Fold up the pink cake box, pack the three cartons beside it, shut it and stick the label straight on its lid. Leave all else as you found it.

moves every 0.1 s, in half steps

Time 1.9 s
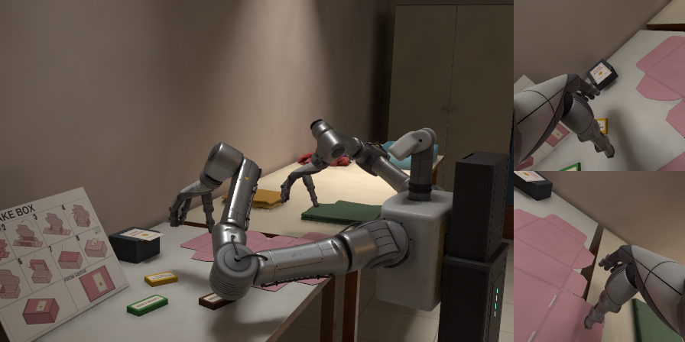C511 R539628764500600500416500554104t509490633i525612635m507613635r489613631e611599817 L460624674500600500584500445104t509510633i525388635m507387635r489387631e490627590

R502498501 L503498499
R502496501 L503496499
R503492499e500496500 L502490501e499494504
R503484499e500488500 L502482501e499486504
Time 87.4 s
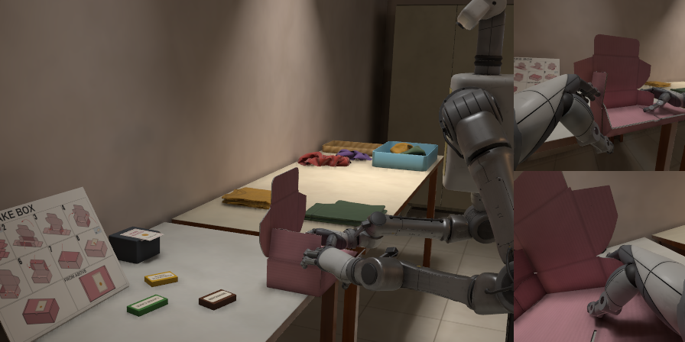C511 R542655703440545434420468551076t512510634i524603635m507601635r488597631e678629712 L550642635493564577582548468098t510505633i525391636m506392635r489392631e632609526

L500500506500496500500i501502500
L499502504
Li501502500
hold
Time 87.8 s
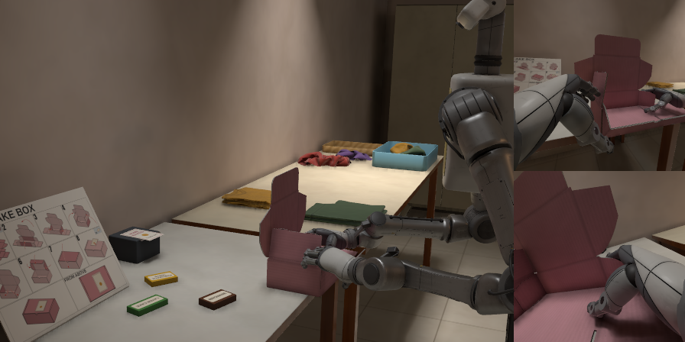C511 R542655703440545434420468551076t512510634i524603635m507601635r488597631e678629712 L550642635492563577582548469097t510505633i525391635m506392635r489392631e634610528

R498520499 L500500506t500501500i501501501m500499500r500499500
R500522500507498503500 L503498520497490507500t499503500i500500501m500497500r500497500
R500524500508498501500 L504496534492480514500t500501500i500501501m500499500r500499500
R499524502 L504494536492478514500t500502500i501498500m500498500r500498500
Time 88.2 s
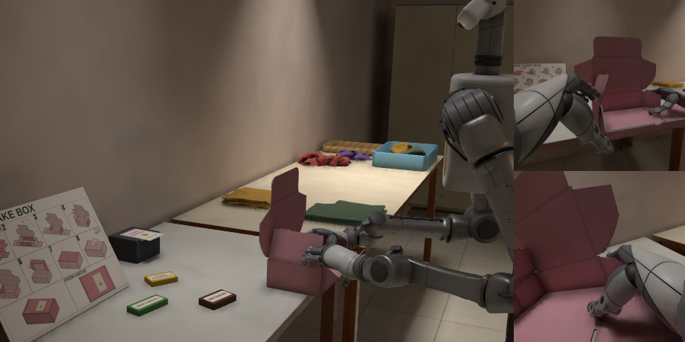C511 R542655703440546434420469551075t512512634i524604635m507601635r488597631e678629712 L551641638481565574582552476100t509507634i524392636m506390635r489390631e643613537

L501494532493484512500t500499500i501500500m500501500r500502500
L496498522496492509500t500495501i501502500
L492500514t500486502i501507501m500504500r500504500
R497524501507500503500 L492502510499502504500t501474502i501514502m500507500
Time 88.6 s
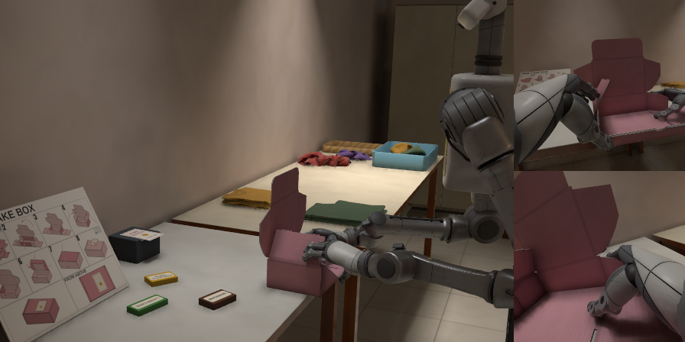C511 R542655703440546434420469551075t512512634i524604635m507601635r488597631e678629712 L550640641473564572580557480089t510499635i523394636m506393635r489393631e652617549

L490500509499502504500t501471500i501516502m500509500r500504500
Lt501464496i500522502m500511500
L493502508499502502500t500472495i500520501
L493502508499502504500t500477493i500526497m500521498r500502500
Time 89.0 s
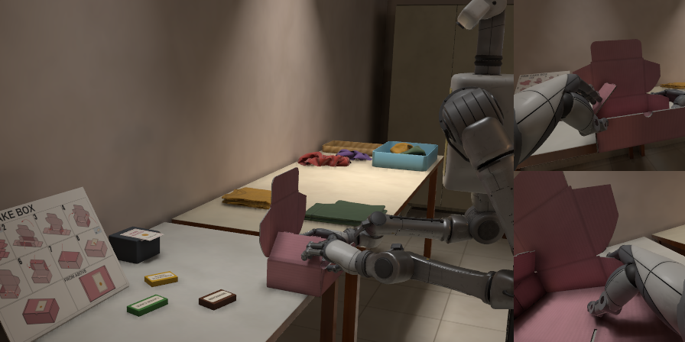C511 R542655703440546435420469551075t512512634i524604635m507601635r488597631e678629711 L549640642471563572578559479040t516463633i523409638m506405635r489396631e651617549

L491502507t500486493i500522496m500517498r500504500
L491502507499500502500t497501498i501510497m500508499r500504500
L491504507499500502500t497512503i501504499m500503501r500516501
L493504508499502504500t496524504i501495500m500498501r500517500
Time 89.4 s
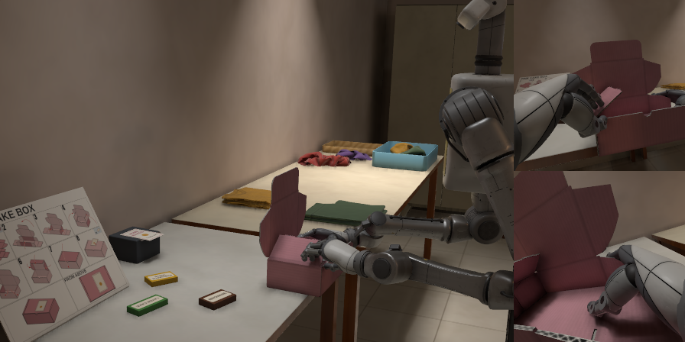C511 R543655703440546435420469551075t512512634i524604635m507601635r488597631e678629711 L548639643470563572577561479028t516465632i524423635m506420635r489408632e650618550

L493502508500502506500t497517503i501497501m500501501r500516500
L490502509502502507500t498513502i501493501m500497501r500504499
L490502509502502507500t499504500i501497500m500499500r500501500
L491504507500504506500t499505500i500494500m500496500r500496500
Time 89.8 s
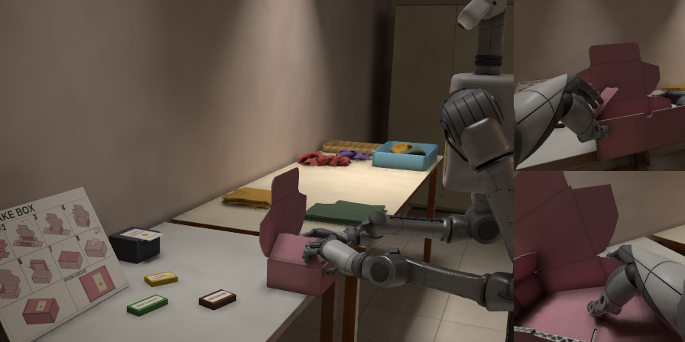C511 R543655703440546435420469551075t512512634i524603635m507601635r488597631e678629711 L546639644467560573573565479048t513481634i525415635m506418635r489416631e649619551

L493504508500504506500t500501500i500498500m500499500r500499500
L493502508500502504500t499504500i500496500m500496500r500497500
L493502508500502504500
L493502506500500504500t500503500
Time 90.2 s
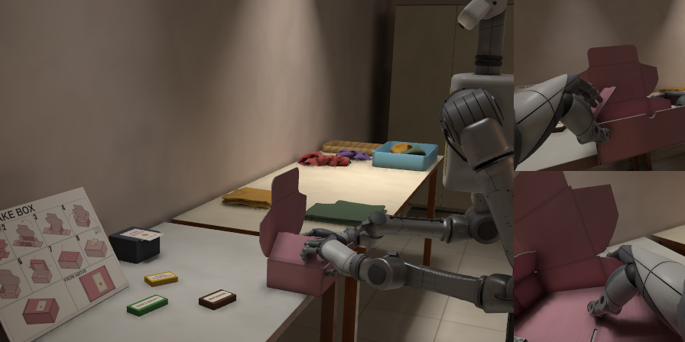C511 R543655703440546435420469551075t512512634i524604635m507601635r488597631e678629711 L546639645466558574570568478057t513485634i525411635m506413635r489413631e647619550

L494504504
L494504504500500500500i500501500
Li500502500
L496504505498502499500t500498500i500501500r500501500
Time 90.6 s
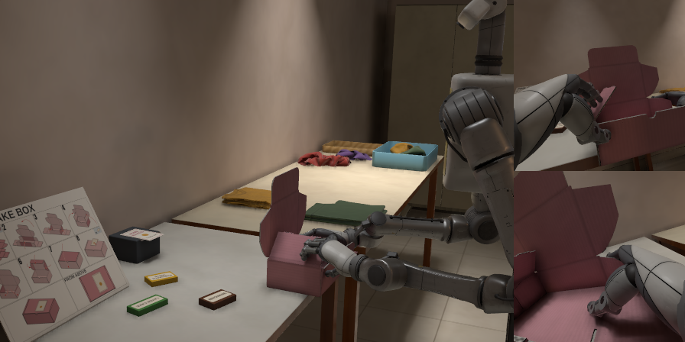C511 R543655703440546435420469551075t512512634i524603635m507601635r488597631e678629711 L545639645466558574569569478059t512487634i525410635m506413635r489413631e647619551

L496504509489512500500t501491500i500504500m500502500r500504500
L495506513482524502500t501491500
L494506515480530501500t500493500i500505500
L494506517478530500500t500494500i500504500m500503500r500502500
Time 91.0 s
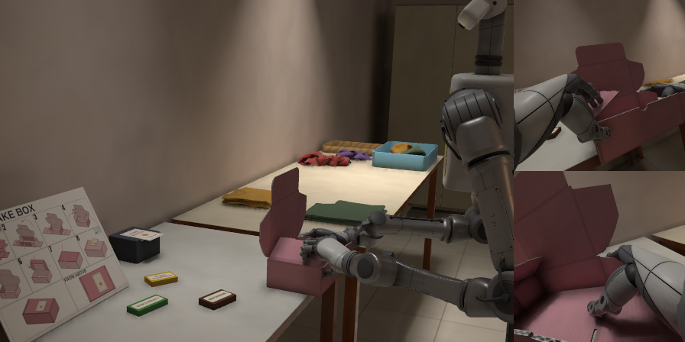C511 R543655703440546435420469551075t512512634i524604635m507601635r488597631e678629711 L546640646477566572563566459052t513482634i525414635m506414635r489417631e633618540

L495508519476528502500t500494499i500503500r500503500
L497510520474526501500t500496500r500502500
L497510518471522498500t499500500i500499500m501500500r500499500
L497512518469518497500i500499500m500499500r500501500
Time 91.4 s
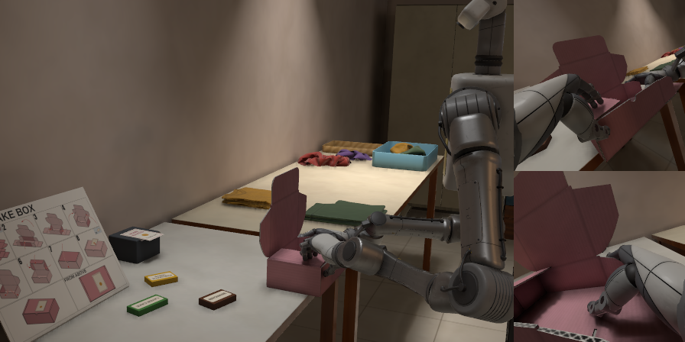C511 R543655703440546435420469551074t512512634i524604635m507601635r488597631e678629711 L546642649488579560554556437049t513481634i525416635m506416635r489417631e610612529

L497514520467516498500t500501500i500499500r500501500
L497516520467514498500
L496516516465510495500r500501500
L497516514464506495500t500501500i500498500m500498500r500499500
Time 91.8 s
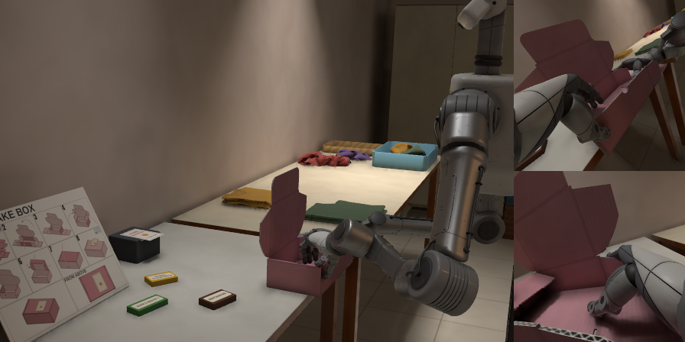C511 R542655703440546435420469551075t512512634i524603635m507601635r488597631e678629711 L546645651493591540549538421051t513482634i525415635m506415635r489416631e590607528

L498518512464504495500t500502500r500499500e410482523
L498520512464504493500t500501500i500499500m500499500e415486532
L496520511464502493500
L496518509464498493500t500498500i500501500m500502500r499504501
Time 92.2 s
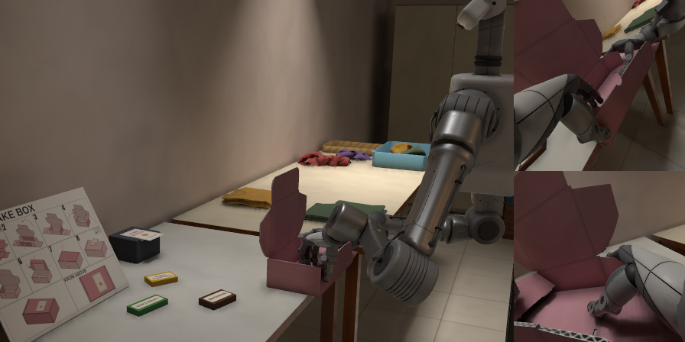C511 R542655703440546435420469551075t512512634i524603635m507601635r488597631e678630711 L546649652497599515549515414054t513484634i525414635m506414635r489414631e573605534

L497520507464492493500
L496522505466488494500t500499500i500502500r499500500
L495516502473482498500t500496500i500502500r500501499
L494510500478476502500t501491499i500505500m500502500r500502499
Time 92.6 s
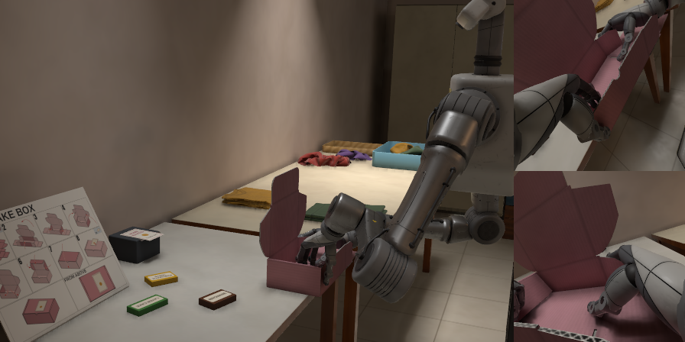C511 R542655703440546434420469551075t512511634i524603635m507601635r488597631e678630711 L546652651499600493558495419049t513480634i525416635m506415635r489414631e566608545

L494506498481470506500t501490499i500505500m500503500r500501500
L493502495487472506500t500491499i500505500
L493504489500494504500t500496500i500501500
L492510482515516501500t499502500i500498500r498505500e502472443
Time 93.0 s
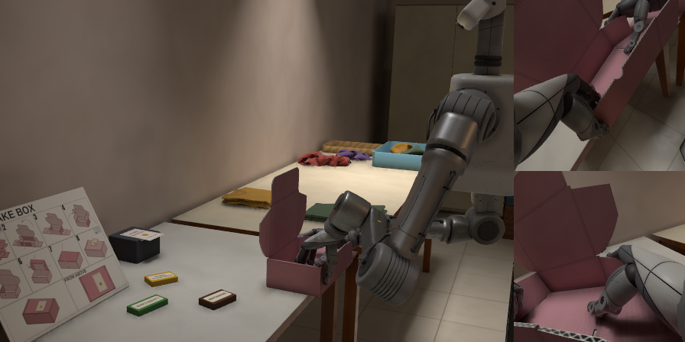C511 R542655703440546434420469551075t512512634i524603635m507601635r488597631e678630710 L546653650497599489566494425040t514475634i525421635m506418635r491411631e569612550

L490512477522526500500t499507500i500495500m500498500r498504500
L490514477520528497500t499504500i500498500m501500500r498507500
L489514479512530496500t499505500i500498500m500498500r498505500
L487512482506532496500t500501500m500499500r498507500
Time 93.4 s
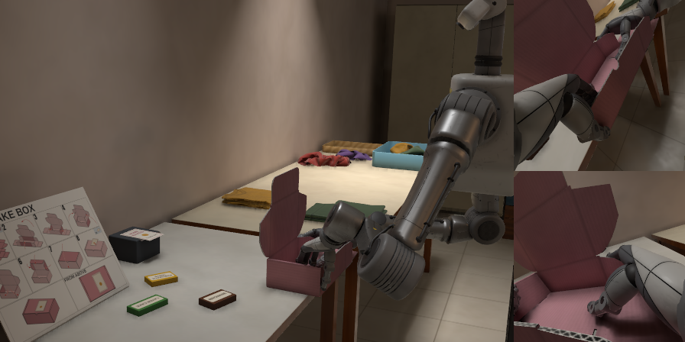C511 R542655703440546435420469551074t512512634i524603635m507601635r488597631e678630711 L545654647496600503546504411049t513482634i525417635m507417635r492411631e567603537

L485508484500532496500r496509500
L484506485496534494500i500501500m500502500r496502500
L483506487494534493500t501492499i500505499r497501500
L483506489493534495500t501482497i499510498m500505499r498502500
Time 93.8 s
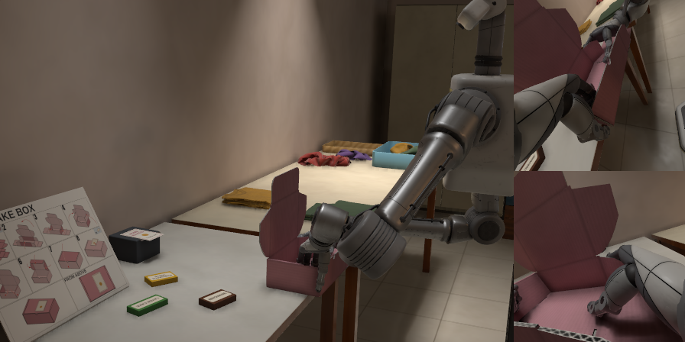C511 R542655703440546435420469551074t512512634i524603635m507601635r488597631e678630711 L543654644499600501521501402043t514478633i525420635m507418635r491410631e556591533

L482504491495534496500t503469492i499517497m500509498r498505500
L483502494497534497500t502470490i499516496m499510497
L482502495499536497500t501481494i499509498r499506500
L482502495499536497500t501478492i499515496m499516496r499506500
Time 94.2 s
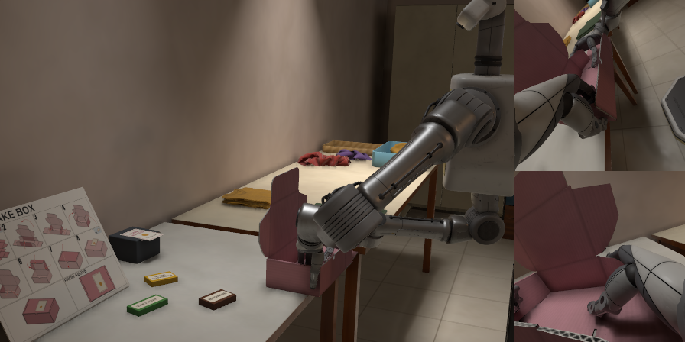C511 R542655703440546435420469551074t512512634i524603635m507601635r488597631e678630711 L541654644499600500494500400024t517463631i524427634m506419635r489413631e544579535

L482502495499532497500t501476490i498519494m499517495r500507500
L484502496498528499500t501475490i498522494m500518496r500506500
L486502497498524499500t501475490i497523493m500517496r500506500
L487500499498522499500t500476489i498522492r500505500e464456527
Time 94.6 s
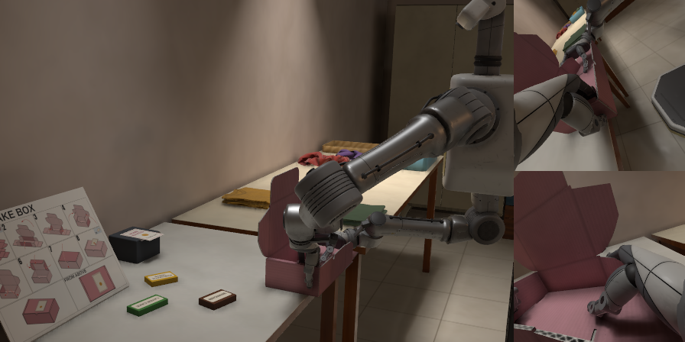C511 R542655703440546435420469552074t512512634i524603635m507601635r488597631e678630710 L539654643500600500474500403006t518455630i523436633m507431633r489421631e536568540

L489500502500522500500t500476489i498521492m500512497r500505499e465456530
L493498508502522501500t500478490r500505499
L495496513505518510500t499478490i498519493r500504500
L497496520509512521500t499477489m499508498r500503500
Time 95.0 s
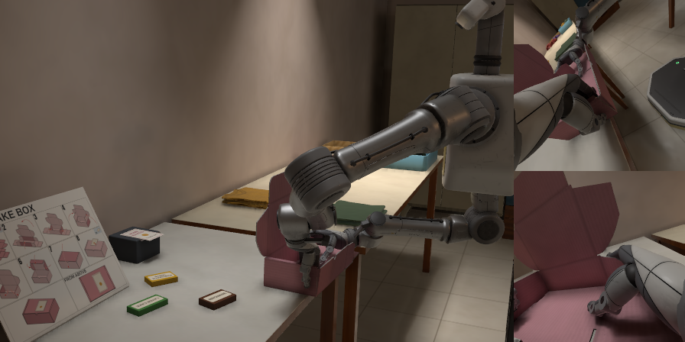C511 R542655703440546435420469552074t512512634i524604635m507601635r488597631e678629711 L537654644494600502461499408004t518456631i524437633m507435633r489427630e531562544

L499494519508506518500t500475488i498520492r500503500
L501494515507502511500t500473486i498518492r500503500
L499494513t500472486r500503500
L500492511t500471485m500505498r500503500
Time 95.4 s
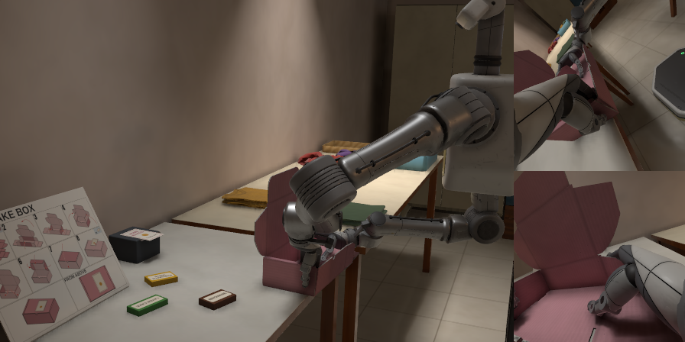C511 R542655704440546435420469552074t512513634i524604635m507601635r488597631e678629711 L537654644488599505460499408004t518457631i524438633m506436634r489430630e533566542

L500490511502502501500t500471485r500503500
L500490511t499471485r500503500
L499490508t499471485r500503500
L499490508t499471486r500503499
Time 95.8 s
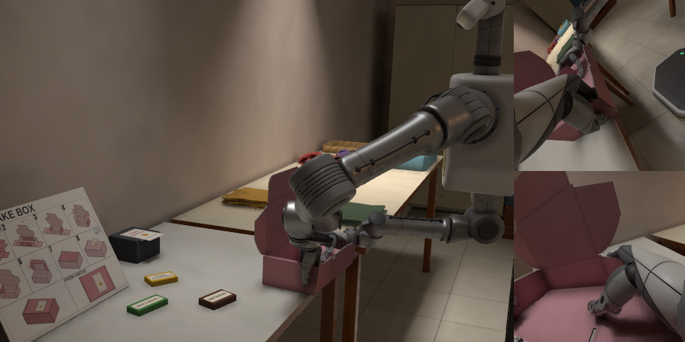C511 R542655704440546435420469552074t512513634i523604635m507601635r488597631e678629711 L537653644487599504459499409004t518457631i524438633m506436634r489434630e533565542

L499494508t499472486r500503499
L499498508t498472486
L501506509t498472486i498518492
L501510509t498472486
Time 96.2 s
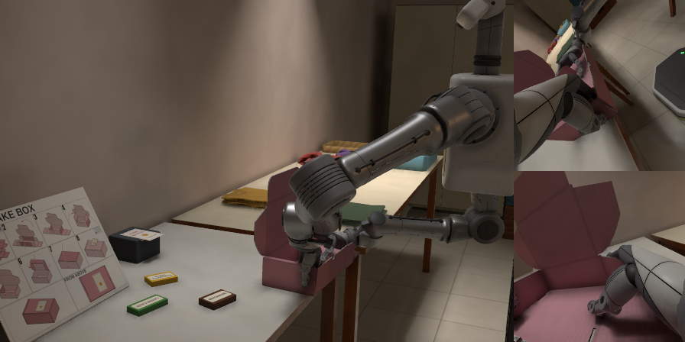C511 R542655704440546435420469552073t512513634i524604635m507601635r488597631e678629711 L536654644487599505459499409004t518457631i525438633m506436634r489435630e533565542

L502508507t498472486
Lt498472486
Lt497472485m500504498
Lt497472486
R500518500 Lt497472486
R498502506504498506500 Lt497472486
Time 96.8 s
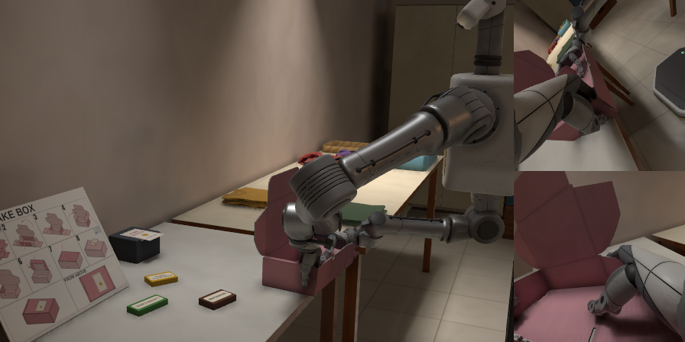C511 R542655704440546435420469551073t512513634i524605635m507601635r488597631e678629711 L536654644487599505459499409004t518457631i525438633m506436634r489435630e533566542

R500484517503498510500 Lt496472486
R515476546503498510500 Lt496472486
R531476572t499496500i501498500r500505500 Lt496472486
R536480580507494503500 Lt496472486
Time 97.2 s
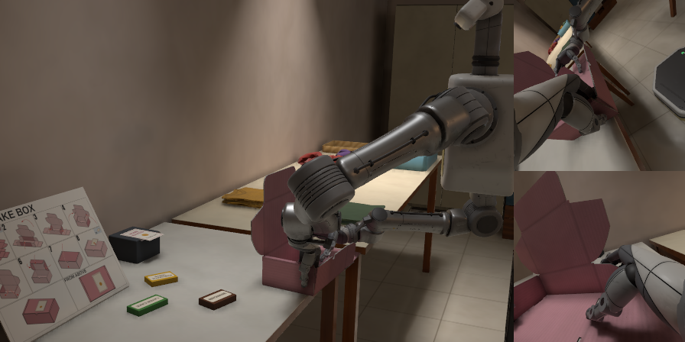C511 R545652713439544435421465551084t510501634i524602636m507601635r488598631e682626724 L536654645487599505459499409004t518457631i525438633m506436634r489434630e533566542

R532484574512488502500t500501500m500499500r500503500 Lt496472486m500504499
R525486563519482501500t500501500e490398683 Lt495472486
R521488557524478498500t500499500i500499500r500499500e484410637 Lt495472486
R519486550526476499500i500501500e491448569 Lt495472486
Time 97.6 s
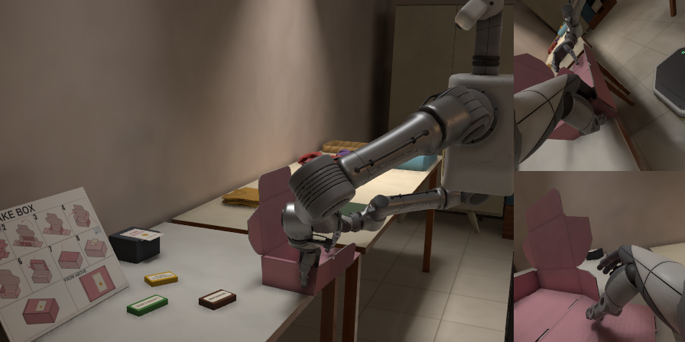C511 R551650727446553435416460536083t511502634i525600636m507600635r488601631e683608756 L536654645487599505459499409004t518457631i525438633m507436634r489434630e533566542

R520478538528472500500t500501500i500499500r500498500 Lt495473486
R521478517528472500500t500499500m500499500 Lt495473486
R520476497528474500500t500502500i500497500m500497500r500498500 Lt494473486
R521476484526474499500t500503500 Lt494473486
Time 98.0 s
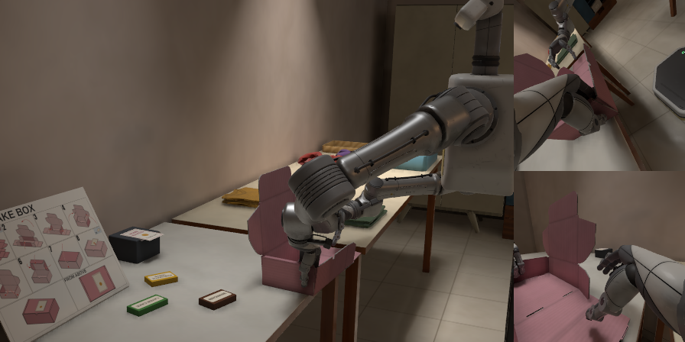C511 R556645732458566438412454511082t510501634i525599635m507599635r488599631e683601764 L536654645487599505459499409004t518457631i525438633m507436634r489434630e533566542

R521476478527474497500i500497500m500498500r500498500 Lt494473487
R521474478528474500500t500503500m500499500 Lt494473487
R520474476528474500500t500499500i500499500m500499500r500498500 Lt494473487
R513476471526474499500 Lt493473487
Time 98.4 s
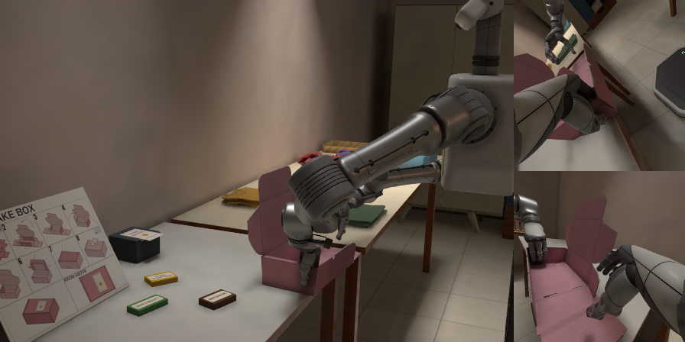C511 R561641727470579446412456484076t511504634i525596635m507597635r488597631e681593772 L536654645487599505459499409004t518457631i525438633m507436634r489434630e533566542

R503476465526474499500t500502500i500498500m500498500r500498500 Lt493473487
R487480455526474499500 Lt493473487
R472484444526474499500i500498500m500498500 Lt493473487r500503499
R464486437528474500500t500503500r500499500 Lt493473487m500503499
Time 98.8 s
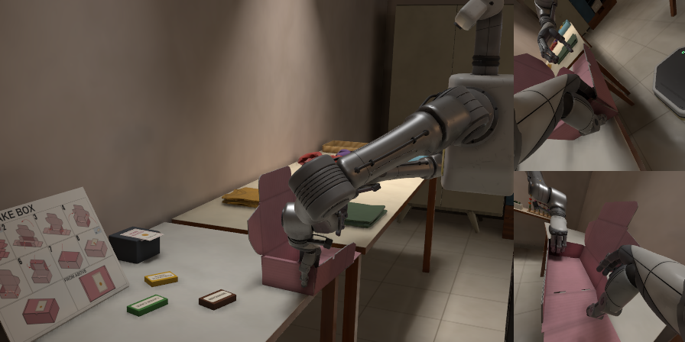C511 R559637718480589458417462459073t511506634i525594635m506595635r488595631e672592774 L536654645487599505459499409004t518457631i525438633m507436634r489434630e533566542

R462486436528476500500t500499500r500498500 Lt492473487
R464484437526476499500i500499500m500499500r500499500 Lt492473487
R465484435526474499500t500502500i500498500m500498500r500498500 Lt492473487i496518491
R464484437528474500500 Lt492473487
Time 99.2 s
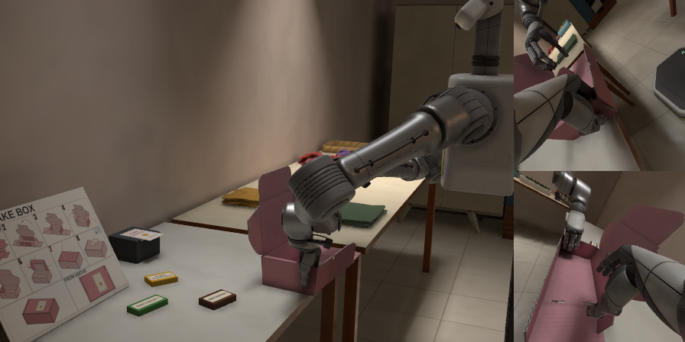C511 R551635705488596474427474437072t511506634i525593635m506593635r488594631e654596772 L536654645487599505459499409004t518457631i524438633m507436634r489434630e533566542

R464486437528476500500i500498500m500498500r500498500 Lt492473487i498519491
R462486432526478499500t501503500 Lt492473487
R458488426522480500500t500500499r500498500 Lt492473487
R452492418517482500500t500499500i500499500m500499500r500499500 Lt492473487
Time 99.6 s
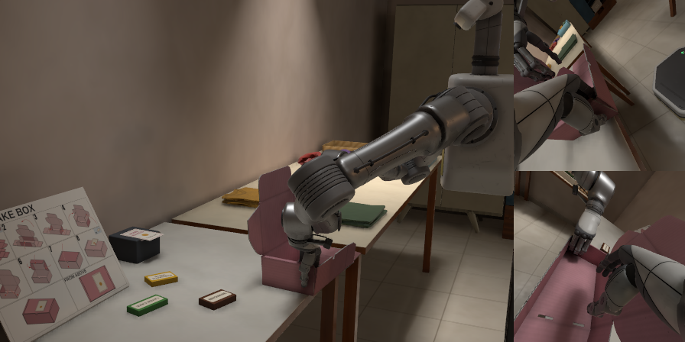C511 R542632692491599491438488422066t512510634i525591635m506592635r489591631e631596766 L536654645487599505459499409004t518457631i525439633m507436634r489435630e533566542

R449494410513486501500t500502500i500498500m500498500r500498500 Lt492473487i496518492
R446494407511488500500t500502500i500499500m500499500r500499500 Lt492473487
R446496407511490500500r500499500e405504423 Lt492473486i497518491
R455506421510492502500t500501500i500499500m500499500 Lt492473487i499519491
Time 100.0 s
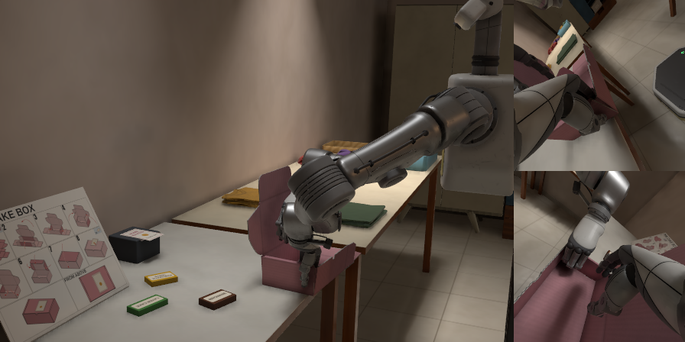C511 R530632672493600500446496416064t512511634i525590635m506590635r489590631e609597752 L536654645487599505459499409004t518457631i522438633m507436634r489435630e533566542

R467514440506496502500t500501500 Lt492473487
R481514465501498503500t500502500 Lt492473487
R493506485t500501500 Lt492473487
Rt500501500i500499500 Lt492473487
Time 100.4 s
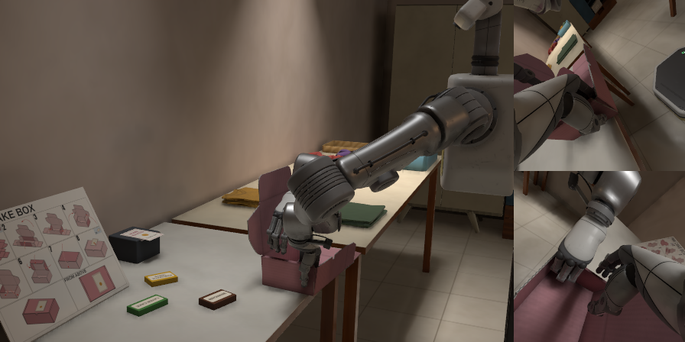C511 R525634663492600503448498414062t512512634i525589635m506590635r489590631e603597744 L536654645487599505459500409004t518457631i525439633m507436634r489435630e533566542

R502500501500500500500t500501500 Lt492473487
Lt492473487
Lt492473487
R504500501 Lt492473487
R502512505500502500500 Lt492473487
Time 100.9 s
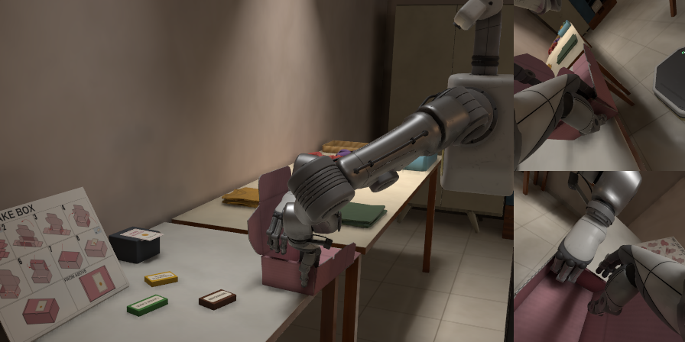C511 R525635663492600503448498414061t512513634i525589635m506590635r489590631e603598744 L536654645487599505459500409004t518457631i525439633m507436634r489435630e533566542

R503524510500504500500 Lt492473487
R503528508 Lt492473487
R503526508 Lt492473487
R505530508 Lt492473487
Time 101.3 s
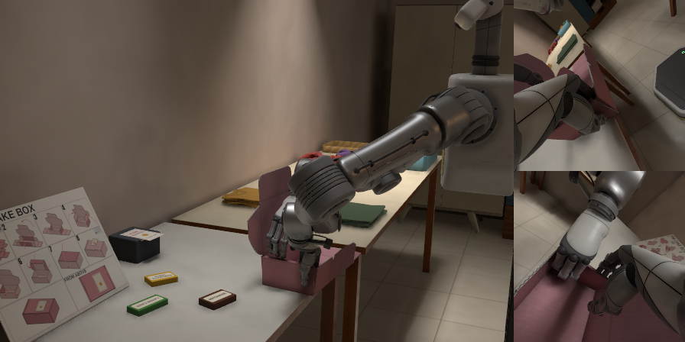C511 R525638664491600502447496415061t512513634i525589635m506590635r489590631e605599744 L536654645487599505459499409004t518457631i525438633m507435634r489434630e533566542

R507538511i500500501 L504506501t492473487
R505538510 Lt492473487r500504499
Ri501499501 Lt492473487
R503536508 Lt492473487
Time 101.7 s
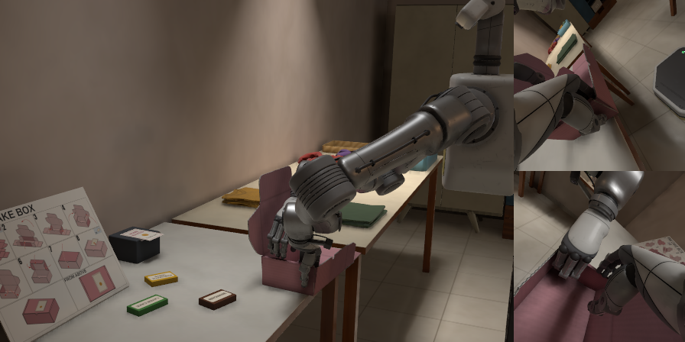C511 R525639665489599498447493415061t512513634i524590635m506590635r489590631e607600745 L536654645487599505459499409004t518457631i525438633m507435634r489434630e533566542

Lt491476488i497517492m500502499
R504538506i501497502 Lt490482492i497513494m501500500r500503499
R503540508 Lt494488496i498510496r500502499
Ri501496502 Lt497495499i500504499m499500500r500501500
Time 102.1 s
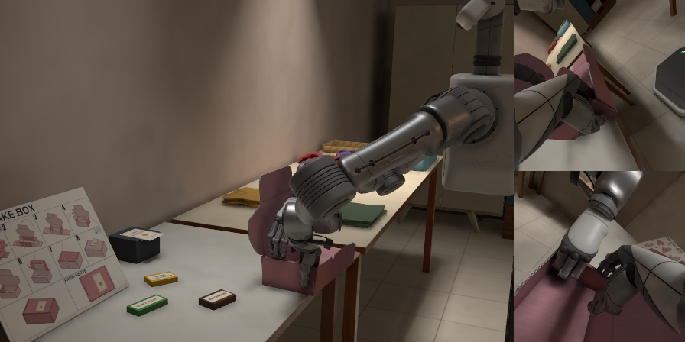C511 R525639665489599497447492415061t512513634i525590635m506590635r489590631e607601745 L536654645487599505459499409005t517458631i524438633m508435634r489434630e533566542

Ri501497502 Lt500499500i501500500m499500500r500499500
Lt500499499
R504538506
R503530503
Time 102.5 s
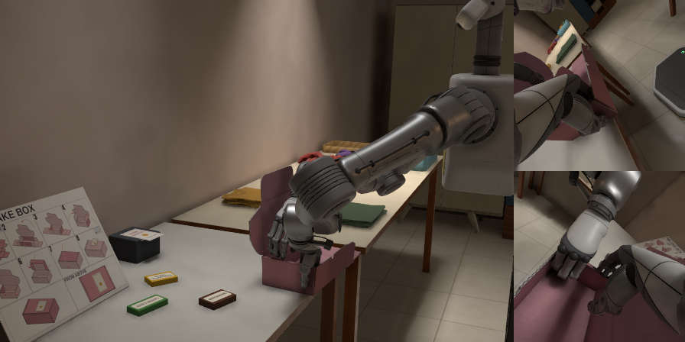C511 R525639665489599497447491415062t512513634i525591635m506590635r489590631e607601745 L537655645487599505459499409008t517460632i525437634m507435634r489434630e533567543

R502520501i501495501 Lr500501500
R502518501 Lt499504502i500495502m500499501r499498501
R504518501 Lt499501501i499498501m499500500r499502501
R505518504 Lt500495499i499503499m500502499
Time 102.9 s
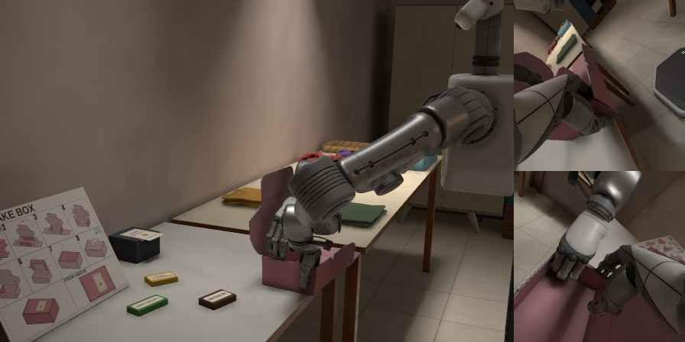C511 R525638664490600499447494415060t512513634i525588636m506590635r489590631e606600744 L536655645487599505459500409012t517462633i525434635m507434635r489433631e533567542

Lt499504501i500499500m500498500r500499500
Ri500497500 Lt499506502m500498501
Lt499506502i501496501
hold
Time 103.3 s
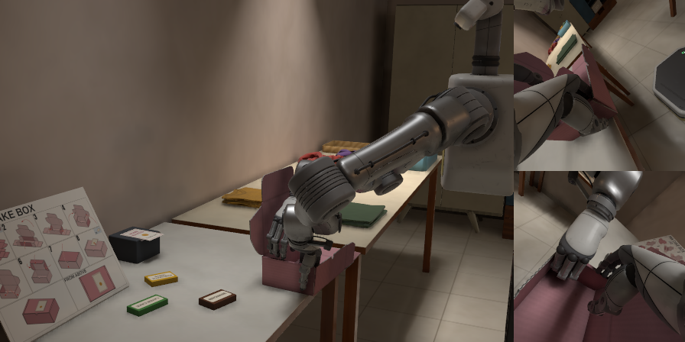C511 R525638664490600500447495415061t512513634i525589635m506590635r489590631e606600744 L536655645487599505459500409017t516466634i525433635m506433635r489432631e533567542

hold
hold
Ri500497501 Lt500499500
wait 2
R502496501i500497500 L502500501
R504476506t500499500i500498500r500501500
R520460531i500500499
